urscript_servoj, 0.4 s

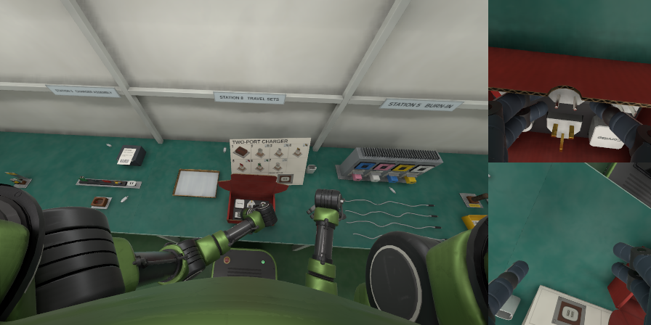R joints 13 -21 118 -28 -68 -133, 359 -333 183, 0 0 -100, -57 82 0, 90, tips 0 -53 145, 12 54 147, -12 53 147. L joints -54 1 74 -30 -100 -30, 344 -18 46, 22 -4 -98, 1 100 -4, 44, tips 0 30 146, 12 -31 147, -12 -31 147. Torso joints 804. Base. Camera 99 2 1014, 50 3 -86, 5 -100 0
servoj([0.2196, -0.3727, 2.0644, -0.4911, -1.1816, -2.3256]) # right
rq_move(73) # right
set_thumb([0.000, -0.053, 0.145]) # right
set_index([0.012, 0.054, 0.147]) # right
set_middle([-0.012, 0.053, 0.147]) # right
servoj([-0.9501, 0.0226, 1.2868, -0.5290, -1.7503, -0.5282]) # left
rq_move(166) # left
set_thumb([0.000, 0.030, 0.146]) # left
set_index([0.012, -0.031, 0.147]) # left
set_middle([-0.012, -0.031, 0.147]) # left
set_torso([0.804])
set_base([0.000, 0.000, 0.0000])

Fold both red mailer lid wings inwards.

servoj([0.0991, -0.3144, 2.0900, -0.4323, -1.2670, -2.4497]) # right
rq_move(149) # right
set_thumb([0.000, -0.033, 0.145]) # right
set_index([0.012, 0.035, 0.147]) # right
set_middle([-0.012, 0.033, 0.147]) # right
servoj([-0.8697, -0.1113, 1.6683, -0.6113, -1.8358, -0.8606]) # left
rq_move(207) # left
set_thumb([0.000, 0.021, 0.144]) # left
set_index([0.012, -0.023, 0.146]) # left
set_middle([-0.012, -0.023, 0.145]) # left
set_base([0.000, 0.000, 0.0001])
